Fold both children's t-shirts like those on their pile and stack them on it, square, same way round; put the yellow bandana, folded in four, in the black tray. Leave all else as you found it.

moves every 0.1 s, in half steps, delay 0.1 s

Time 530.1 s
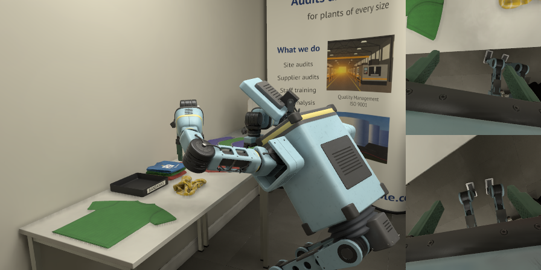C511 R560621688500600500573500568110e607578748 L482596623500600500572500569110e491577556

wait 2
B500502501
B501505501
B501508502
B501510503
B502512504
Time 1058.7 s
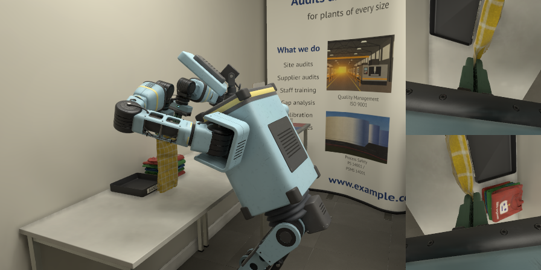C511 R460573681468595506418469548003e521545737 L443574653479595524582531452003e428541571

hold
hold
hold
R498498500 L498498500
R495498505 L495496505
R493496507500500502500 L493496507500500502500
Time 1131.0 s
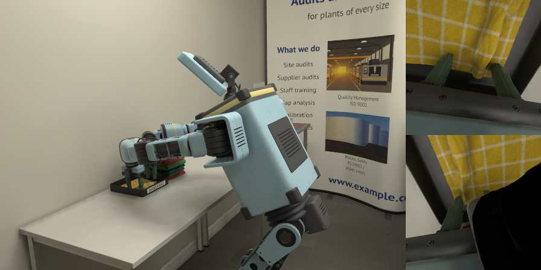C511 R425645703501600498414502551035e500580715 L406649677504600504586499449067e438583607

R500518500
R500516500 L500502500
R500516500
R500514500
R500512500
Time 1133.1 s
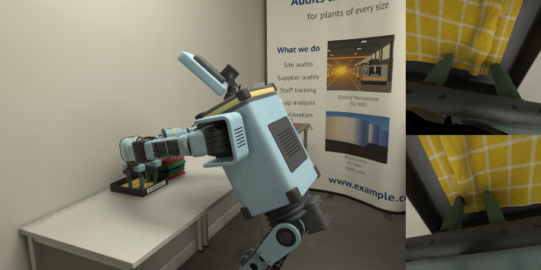C511 R425651703499600499414500551035e501583715 L407647677503600504586500449067e436581605

R506502497498500500514
R511502494
R509502494500500500500
hold
R502502500
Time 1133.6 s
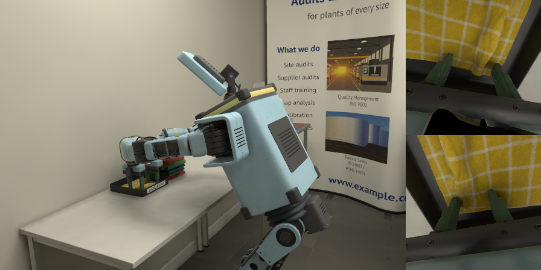C511 R427651702499600498414500551049e502583716 L407647677503600504586500449067e436581605

hold
hold
hold
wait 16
L500500500500500500493
L502502500
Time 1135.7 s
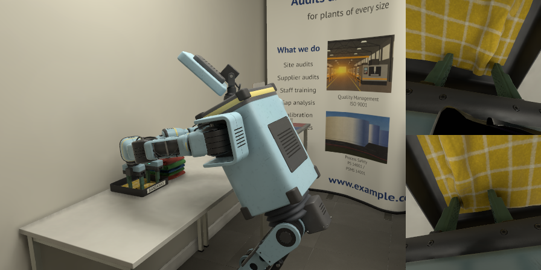C511 R427651702499600498414500551049e502584717 L407647677503600504586500449061e436581605

L504502497500500500493
L504502497
L504500497500500500493
hold
L502502500500500500493
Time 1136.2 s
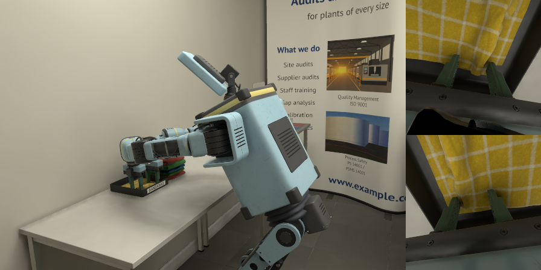C511 R427651702499600498414500551049e502584717 L408647676503600504586500449047e435581603

hold
L500500500500500500493
hold
L500500500500500500494
hold
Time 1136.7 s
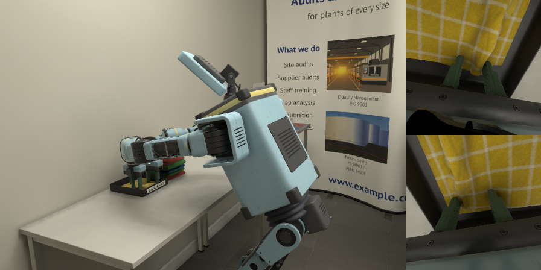C511 R427651702499600498414500551049e502584717 L408647676503600504586500449028e435581603

hold
L500500500
L500500500500500500497
L500500500500500500496
hold
L500500500500500500497
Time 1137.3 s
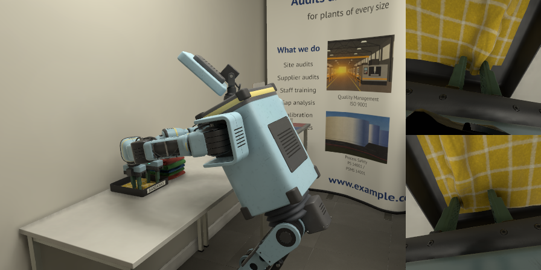C511 R427651702499600498414500551049e502584717 L408647676503600504586500449024e435581603

hold
L500500500500500500497
hold
L500500500500500500497
hold
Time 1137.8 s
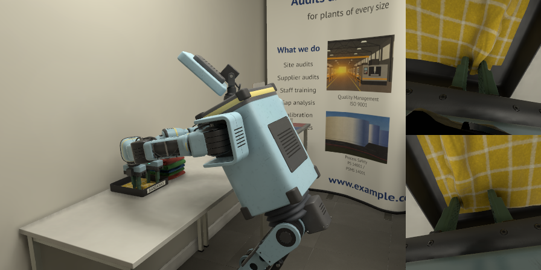C511 R427651702499600498414500551049e502584717 L408647676503600504586500449015e435581603

L500500500500500500497
hold
L498500500500500500497
hold
hold
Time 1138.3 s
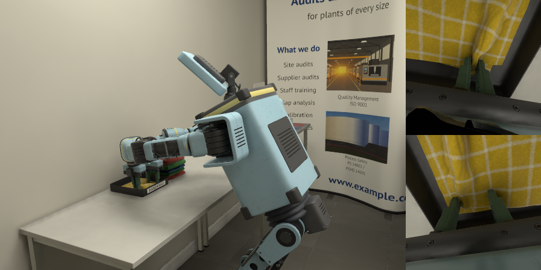C511 R427651702499600498414500551049e502584717 L408647676503600504586500449010e435581603

hold
hold
L502500500500500500496
L502500500500500500509
L500500500500500500497
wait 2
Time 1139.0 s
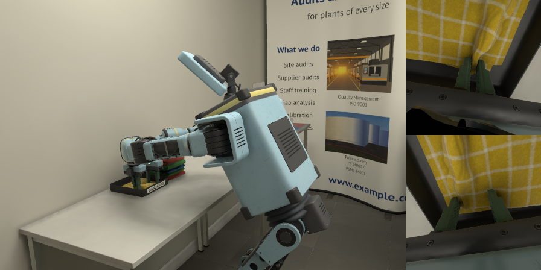C511 R427651702499600498414500551049e502584717 L408647676503600504586500449009e435581603

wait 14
L502500498
L504498497
L506498497
L507498495
L507498495
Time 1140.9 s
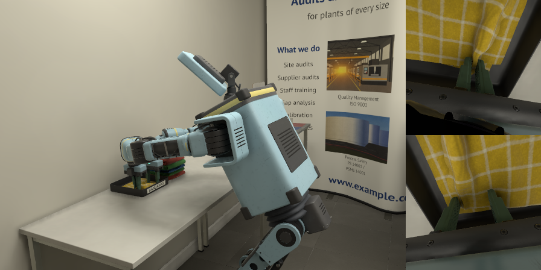C511 R427651702499600498414500551049e502584717 L409647675503600504586500449009e434581601

L507498495
L508500497
L508502497
L507502495
L507502495
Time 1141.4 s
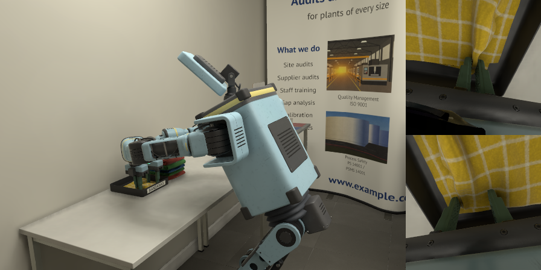C511 R427651702499600498414500551049e502584717 L411647674503600504586500449009e433581599

L508502497
L506502497
L504502497
hold
L500500500
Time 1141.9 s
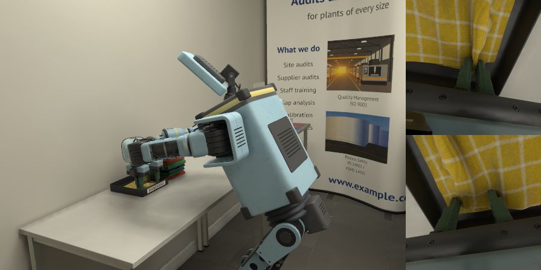C511 R427651702499600498414500551049e502584717 L413647673503600504586500449009e433582598

hold
hold
L500500500500500500521
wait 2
L500500500
R498500500 L500498500
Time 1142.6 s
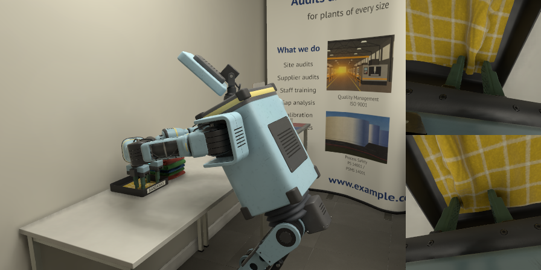C511 R427651702499600498414500551049e502584717 L413647673503600504586500449030e433582598

R498496500 L500494500
R500490500 L500490500
R500482500 L500486500
R500478500 L500484500
R500476500 L500482500
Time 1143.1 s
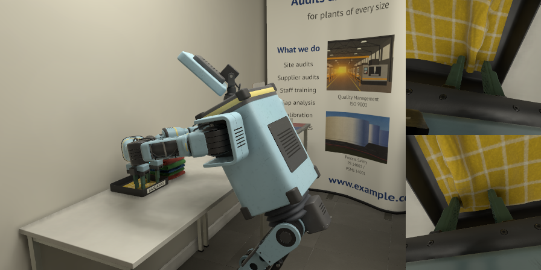C511 R427648702499600498414500551049e502582717 L413645673503600504586500449030e432580598

R500476500500500502500 L500480500
R500476498 L502480500502500502500
R502476500501500504500 L502480498505500503500
R504476497501500504500e509482517 L502480498505500505500
R504476497503500506500 L502480498503500506500
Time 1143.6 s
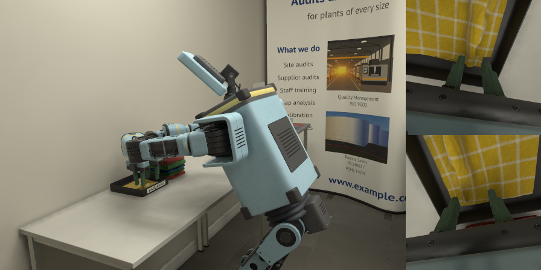C511 R427642702497600499414498551049e504579721 L413640673501600507586503449030e431578595

R506478497503500506500 L501482496503500504500
R506480499501500504500 L501482496503500504500e493484485
R506478497501500504500 L501482496505500503500
R506482497501500504500 L499484496505500503500
R504488497501500504500 L499490496
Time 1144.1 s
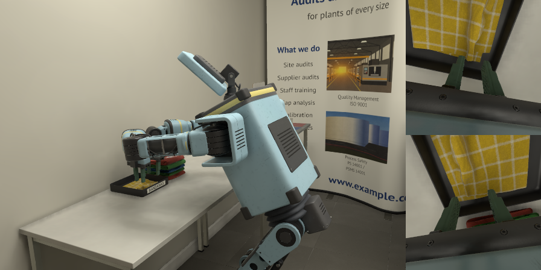C511 R428636701492600501414493551049e506576725 L414635672497599510586508449030e429575591

R502492498 L500494498500500502500
L500498500
hold
hold
R496500501500500500493 L500502500
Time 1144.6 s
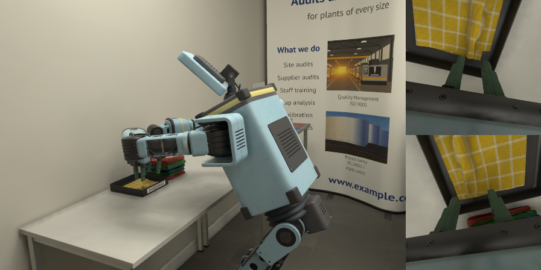C511 R429634701491600501414492551049e507575725 L414633671496599510586509449030e429574590

R492502499 L498504500500500498500
R488502498500500500493 L494506501498500498500
R484504499500500498493 L492508503497500496500
R481506497 L492510503497500496500
R479508497498500500493 L492512503497500496500
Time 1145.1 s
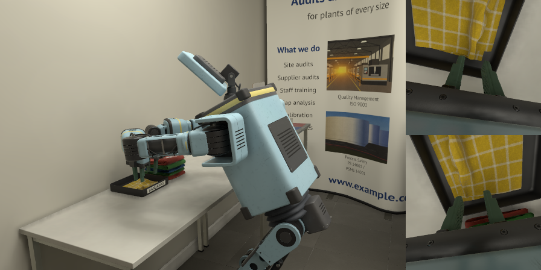C511 R425635701492600501414493551035e504576722 L412635672498600509586506449030e429575592

R477508498498500500500 L492512503495500497500
R478508500498500498493 L492514503495500497500
R477510498 L492514503497500496500
R479512497500500500493 L492514503497500494500
R484512499500500500500 L492514503497500496500
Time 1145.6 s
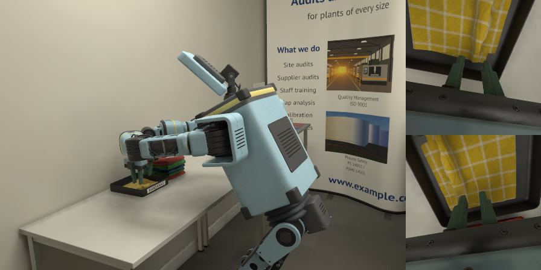C511 R419638700492600499414494551014e499577714 L410639673502600506586501449030e431577597

R486512500500500500495 L494514503498500498500
R486512500498500500500 L494516503
R488514500 L494516501
R490516500 L496516501
R490516502 L496516503
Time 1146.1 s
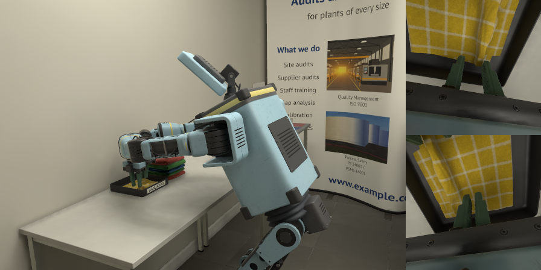C511 R416642700493600498414495551008e497578708 L409643673503600504586500449030e433579599

R492518501 L496516503
R492520501 L496516503
R492520499 L494514503
R494520499 L496514503
R496520501 L496512503
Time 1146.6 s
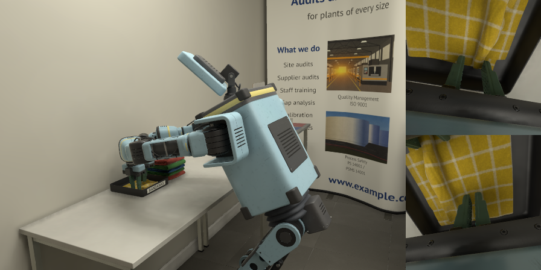C511 R414647700493600498414495551008e495581702 L407647674503600504586500449030e434581601

R496518501 L498512502
R498512500 L498508502
R498508500 L498506500
hold
R500502500
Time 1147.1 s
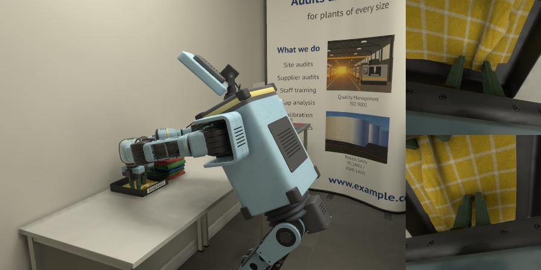C511 R414650700493600498414495551008e494582699 L407649674503600504586500449030e435582602

hold
hold
R500502500 L500504500
R500504500 L500506500
R500504500
hold
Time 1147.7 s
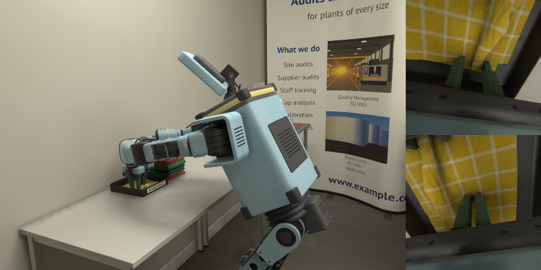C511 R414651700493600498414495551008e494582699 L407649674503600505586500449030e435583602

hold
R500502500 L509504492500500500524
L518504489
R500502500 L515504490
hold
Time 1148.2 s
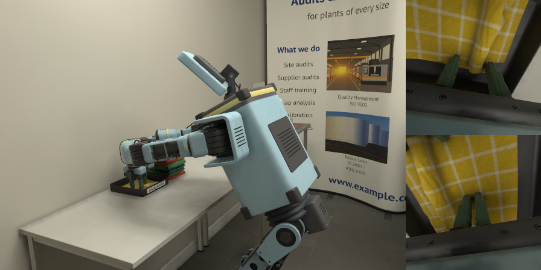C511 R414651700493600498414495551008e494582699 L409649673502600505586500449054e433583599

R498502500
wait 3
L500502500
L500500500
L500496500498500500500
L500492500
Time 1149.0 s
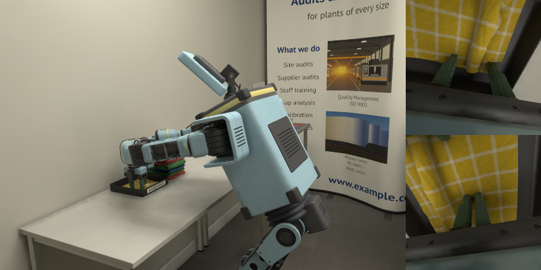C511 R414651700493600498414495551008e493582698 L409649673502600505586500449054e433583599

L500490502498500500500e499486504
L500488502
L500486502498500502500
L500486502
L498488502498500502500
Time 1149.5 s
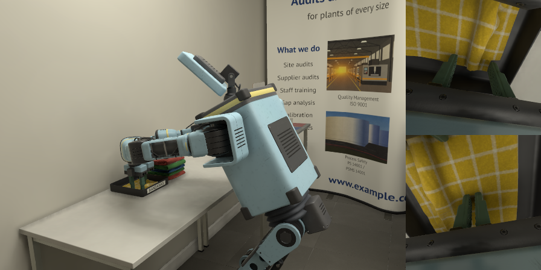C511 R414651700493600498414495551008e493582699 L410646673501600503586501449054e433580600

L498492502
L498496502
hold
hold
hold
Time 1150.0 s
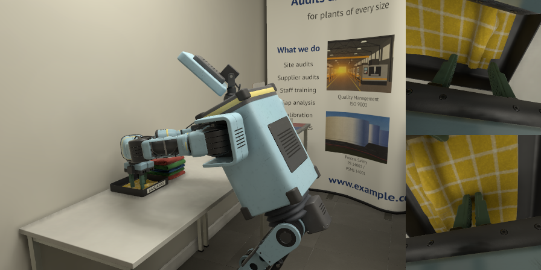C511 R414651700493600498414495551008e493583699 L409644674501600503586501449054e433579600

L498498502498500500493
L497496505
L495496507500500500493
L491496510
L489498510500500500495
L491498508
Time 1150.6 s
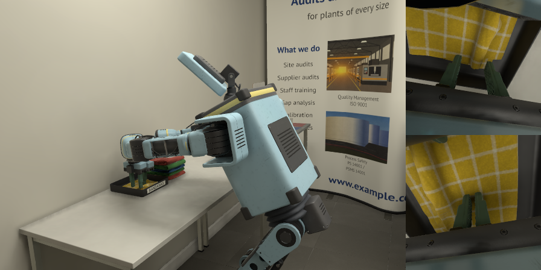C511 R414651700493600498414495551008e493582699 L408643675500600502586501449036e435579604

L493504505
L494508503
L498512502
L498514502
L494512503
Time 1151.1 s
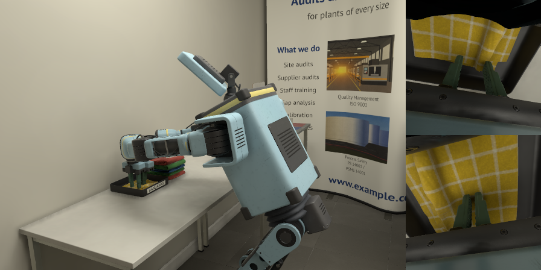C511 R414651700493600498414495551008e493582699 L407645676500600502586501449035e436580606

L491508506
L491504508
L491506506
L492508503
L496508503
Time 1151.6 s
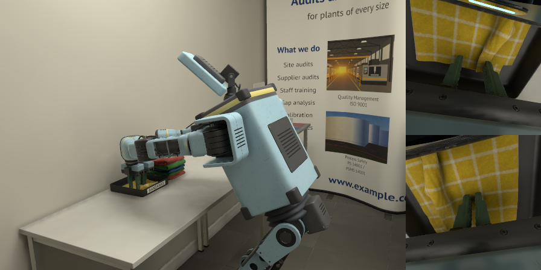C511 R414651700493600498414495551008e493583699 L404647678500600502586501449035e438581609

L498508502
L498508500
L498508500
hold
L500506500
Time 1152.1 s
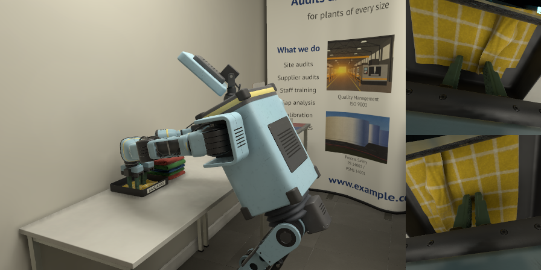C511 R414651700493600498414495551008e493583699 L404649678500600502586501449035e439582610

L500508500
hold
hold
L506506497500500500512
L509506494
L507506495
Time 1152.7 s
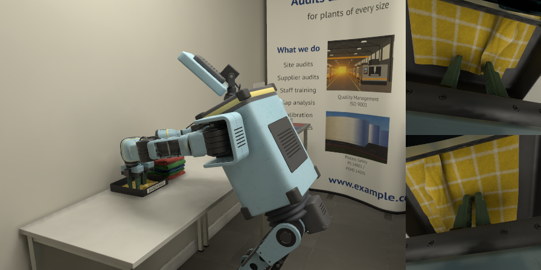C511 R414651700493600498414495551008e493583699 L405649678500600502586501449047e438582609

hold
hold
L500500498
L500496498
L500490498
L500484498
